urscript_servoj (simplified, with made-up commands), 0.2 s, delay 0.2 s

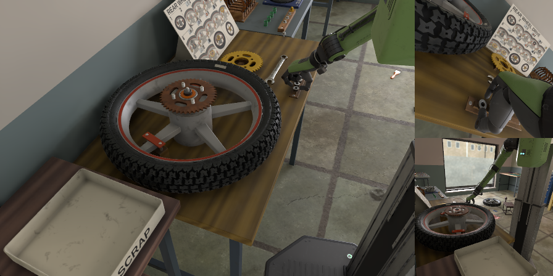R joints -39 45 79 -13 59, 215 -506 20, -3 -6 -100, 92 -40 0, 14, tips 17 26 107, 17 68 108, 6 44 74, -10 40 66. Torso joints 896. Base. Camera 272 550 777, 19 -69 -70, -97 -22 -6
servoj([-0.6752, 0.7805, 1.3831, -0.2356, 1.0343])
rq_move(217)
set_thumb([0.017, 0.026, 0.107])
set_index([0.017, 0.068, 0.108])
set_middle([0.006, 0.044, 0.074])
set_ring([-0.010, 0.040, 0.066])
set_torso([0.896])
set_base([0.000, 0.000, 0.0000])

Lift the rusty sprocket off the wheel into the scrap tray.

servoj([-0.7531, 0.8639, 1.4457, -0.2019, 1.1690])
set_thumb([0.017, 0.027, 0.107])
set_ring([-0.010, 0.040, 0.065])
set_base([0.000, 0.000, 0.0002])
